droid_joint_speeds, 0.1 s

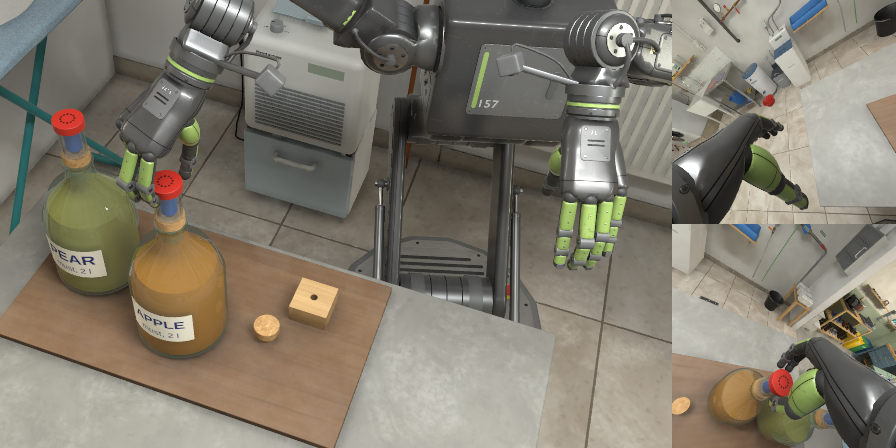R joints -5 125 16 88 -84 76 -132, 449 -519 322, -3 -4 -100, 76 -64 0, 43, tips 15 17 125, 24 74 125, 6 76 125, -10 43 55, -22 42 51. L joints 119 9 -81 83 82 -97 73, 484 -38 326, 0 0 -100, -100 0 0, 96, tips 15 12 123, 21 -106 124, 4 -106 125, -13 -107 122, -28 -104 102. Torso joints 316. Camera 1135 -353 1033, -66 5 -75, -1 100 7

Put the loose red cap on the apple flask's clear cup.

[0.00, 0.00, 0.00, 0.00, 0.00, 0.00, 0.00, 0.52, 0.000, 0.000, 0.000, -0.001, 0.017, 0.000, 0.000, 0.000, 0.000, 0.005, -0.004, 0.020, -0.002, -0.005, 0.015, 0.00, 0.00, 0.00, 0.00, 0.00, 0.00, 0.00, 0.00, 0.000, 0.000, 0.000, 0.000, 0.000, 0.000, 0.000, 0.000, 0.000, 0.000, 0.000, 0.000, 0.000, 0.000, 0.000, 0.000]
